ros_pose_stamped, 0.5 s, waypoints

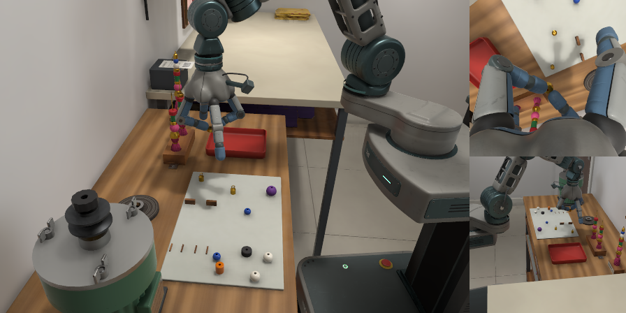R 554 -48 138, -1 3 -100, 99 16 0, 9, tips 0 -14 127, 105 0 152, 0 14 127, -105 0 152. Base. Camera 571 719 555, -8 -84 -53, -100 9 1
pose: {position: {x: 0.5543, y: -0.0480, z: 0.1380}, orientation: {x: -0.649, y: -0.760, z: -0.009, w: 0.013}}
gripper: {position: 0.0091}
thumb: {thumb_x: 0.0000, thumb_y: -0.0139, thumb_z: 0.1269}
index: {index_x: 0.1046, index_y: 0.0000, index_z: 0.1518}
middle: {middle_x: 0.0000, middle_y: 0.0142, middle_z: 0.1274}
ring: {ring_x: -0.1049, ring_y: 0.0000, ring_z: 0.1520}
base: {forward: 0.0000, left: 0.0000, turn_left: 0.000}

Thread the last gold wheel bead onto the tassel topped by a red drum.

pose: {position: {x: 0.6169, y: -0.1228, z: 0.1898}, orientation: {x: -0.508, y: -0.861, z: -0.009, w: 0.011}}
gripper: {position: 0.0000}
thumb: {thumb_x: 0.0000, thumb_y: -0.0122, thumb_z: 0.1259}
index: {index_x: 0.1017, index_y: 0.0000, index_z: 0.1531}
middle: {middle_x: 0.0000, middle_y: 0.0112, middle_z: 0.1251}
ring: {ring_x: -0.1020, ring_y: 0.0000, ring_z: 0.1531}
